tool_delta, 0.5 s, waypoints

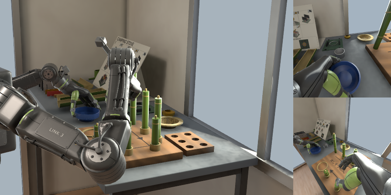R -93 365 1301, -45 81 37, 64 0 77, 34, tips 15 22 125, 24 71 126, 6 71 126, -10 40 66, -21 39 59. L -238 545 1713, 31 87 -37, -77 0 -64, 96, tips 15 12 122, 21 -109 123, 4 -103 125, -13 -99 121, -28 -99 105. Base. Camera 582, 1 27 96, 100 -2 0

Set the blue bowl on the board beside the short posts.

R500500500t500500500i500500500m499500500r500500500l500500500 L584531478499499501493t500476503i499521506m500509501r500500500l500500500 B500500500
